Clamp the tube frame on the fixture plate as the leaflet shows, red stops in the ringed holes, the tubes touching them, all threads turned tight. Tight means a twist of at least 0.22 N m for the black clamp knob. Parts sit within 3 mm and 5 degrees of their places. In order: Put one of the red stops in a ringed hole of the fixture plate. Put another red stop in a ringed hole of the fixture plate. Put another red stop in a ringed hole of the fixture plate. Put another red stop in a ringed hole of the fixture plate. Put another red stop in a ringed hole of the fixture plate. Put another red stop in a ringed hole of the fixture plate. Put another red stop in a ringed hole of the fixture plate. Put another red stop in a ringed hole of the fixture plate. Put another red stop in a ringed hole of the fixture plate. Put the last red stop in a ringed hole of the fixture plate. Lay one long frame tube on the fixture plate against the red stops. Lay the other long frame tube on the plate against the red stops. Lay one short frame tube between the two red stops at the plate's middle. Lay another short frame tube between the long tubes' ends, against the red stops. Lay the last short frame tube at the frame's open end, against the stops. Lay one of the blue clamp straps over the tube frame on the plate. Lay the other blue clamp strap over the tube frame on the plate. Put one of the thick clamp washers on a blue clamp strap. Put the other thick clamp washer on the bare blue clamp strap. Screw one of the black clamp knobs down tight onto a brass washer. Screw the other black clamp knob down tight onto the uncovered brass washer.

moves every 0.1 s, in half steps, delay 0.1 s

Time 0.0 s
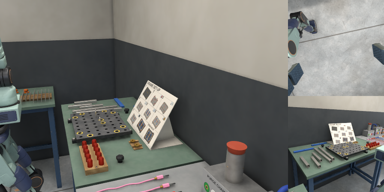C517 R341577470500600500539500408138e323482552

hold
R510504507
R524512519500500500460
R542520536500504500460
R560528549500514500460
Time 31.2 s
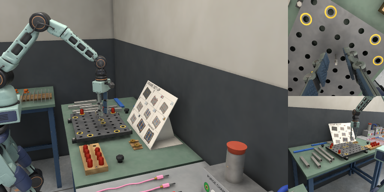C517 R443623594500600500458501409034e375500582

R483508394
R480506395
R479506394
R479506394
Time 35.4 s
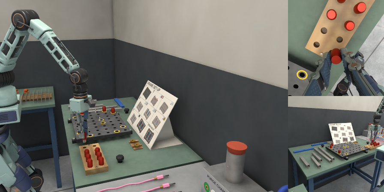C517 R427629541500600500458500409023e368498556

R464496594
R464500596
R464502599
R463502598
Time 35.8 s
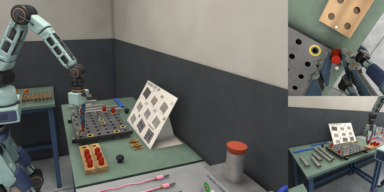C517 R420628559500600500458500409023e363492567

R464500596e482488534
R464500596
R464502596
R463502598
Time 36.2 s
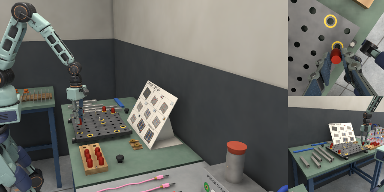C517 R412629580500600499458500409023e359489576

R464500596
R464500596
R464500596
R464502596
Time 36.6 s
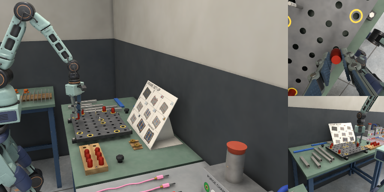C517 R403629605500600499458500409023e356487585

R464504596
R464508596
R465510590
R471510573
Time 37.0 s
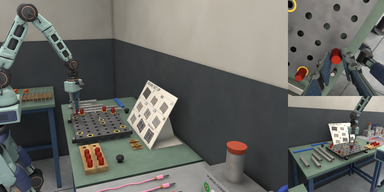C517 R395630626500600499458499409023e354488596

R478512559
R486516540
R492516525
R496510512
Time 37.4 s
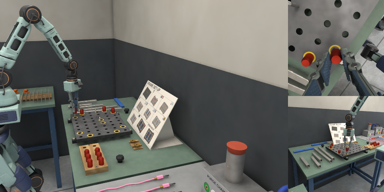C517 R391634637500600499458500409023e354491603

hold
hold
hold
R499502497
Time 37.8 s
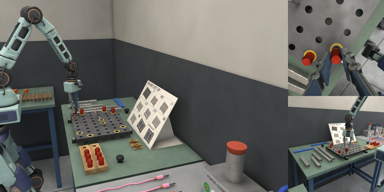C517 R390635638500600500458500409023e355492605

R497506496
R499512497
R500516500
R500518500
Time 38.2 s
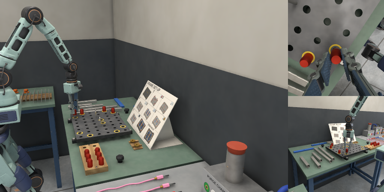C517 R390637637500600500458500409023e356492605

R500518500
R500516500
R500514500
hold
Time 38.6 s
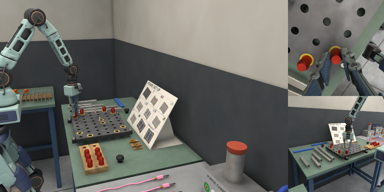C517 R390640638500600500458500409023e358494607

hold
hold
R501500498500500500511
hold
hold
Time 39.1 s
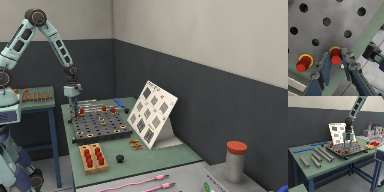C517 R390641638500600500458500409023e359495608

hold
R499488502
R499468502
R502448492e476474465
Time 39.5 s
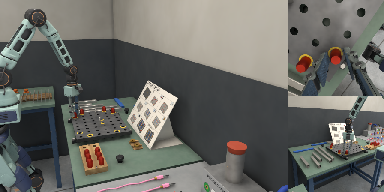C517 R390640638500600500458500409034e358494607

R512430477
R525436452
R536460426
R546486407
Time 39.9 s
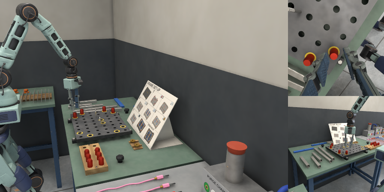C517 R393627632501600500458500409034e352488597

R552500401
R550506400
R550506400
R549506402
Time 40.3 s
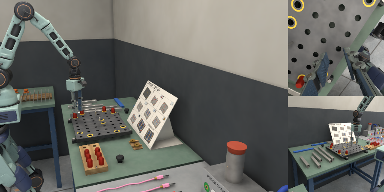C517 R403626611500600500458500409034e354487588

R551506402
R551506402
R550506400
R549506402
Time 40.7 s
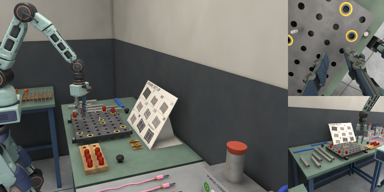C517 R415627589500600501458500409034e360489580

R549506402
R549506402
R549506402e529524452
R549508402e530528450
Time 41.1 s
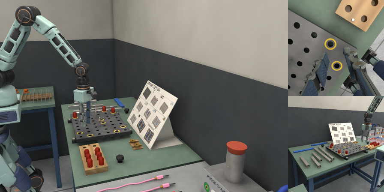C517 R425628567500600501458500409034e367494570

R549508402498500499500e529532452
R549510402
R550512404
R545516413
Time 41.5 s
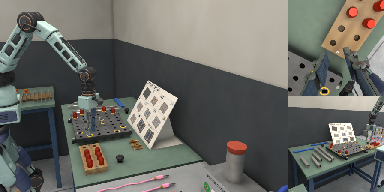C517 R436630545499600500458500409034e373501559

R537518429
R527518449
R516518465
R509516482
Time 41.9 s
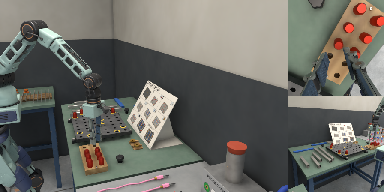C517 R445634529499600500458500409034e380510551

hold
hold
hold
hold
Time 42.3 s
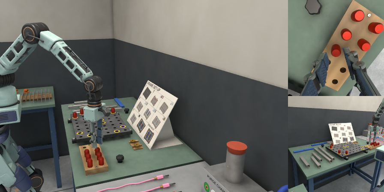C517 R446636527500600500458500409034e381512550

R500514500
R498528499
R500532500
R500526500
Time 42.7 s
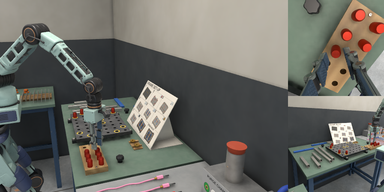C517 R446639527500600500458500409034e382513549

R500520500
R500514500
R500510500
R500508500
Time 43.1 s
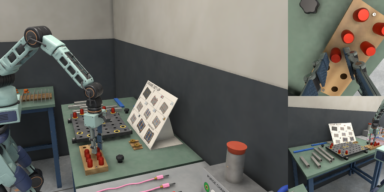C517 R446644527500600500458500409034e384516549

R500504500
hold
R499500502500500500466
hold
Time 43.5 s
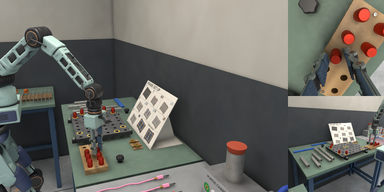C517 R446645527500600500458500409034e384516549

R500500500
hold
hold
hold
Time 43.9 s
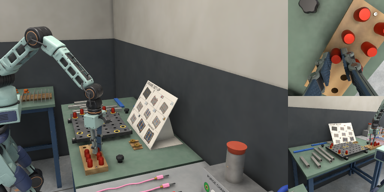C517 R446645527500600500458500409023e384516549

R500480500
R500458500
R502436505
R502426517
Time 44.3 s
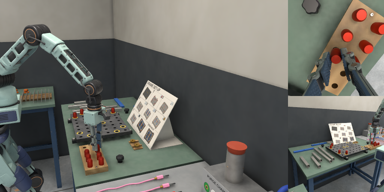C517 R446639527500600500458500409023e382514549

R507436547
R512456576
R515472593
R514482600
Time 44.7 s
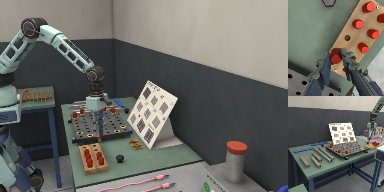C517 R448627539500600500458500409023e378506556

R508486601
R505486604
R500486599
R497486602e492488537
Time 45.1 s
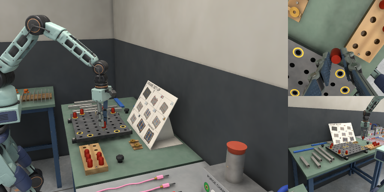C517 R449623562500600499458499409023e378503567

R492486602
R489486603
R484488600
R480488600
